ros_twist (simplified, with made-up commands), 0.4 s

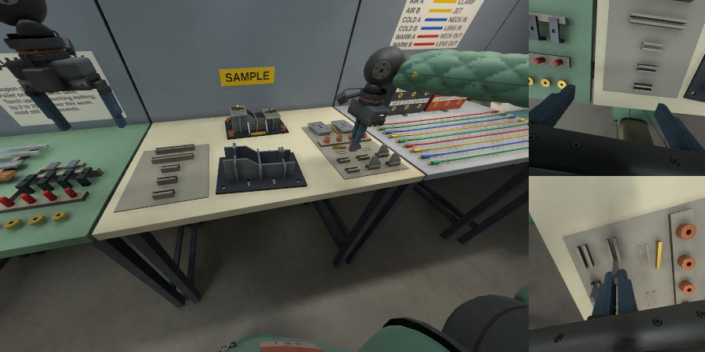R 605 -395 88, 0 0 -100, 100 4 0, 5. L 571 310 214, 0 0 -100, -4 -100 0, 110. Camera 141 -14 390, 74 -12 -67, -16 -99 0

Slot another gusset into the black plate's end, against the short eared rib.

right_twist: {linear: {x: -0.012, y: 0.241, z: 0.015}, angular: {x: 0.00, y: 0.00, z: -0.08}}
right_gripper: {position: 0.000}
left_twist: {linear: {x: 0.001, y: 0.001, z: -0.001}, angular: {x: 0.00, y: 0.00, z: 0.00}}
left_gripper: {position: 0.110}
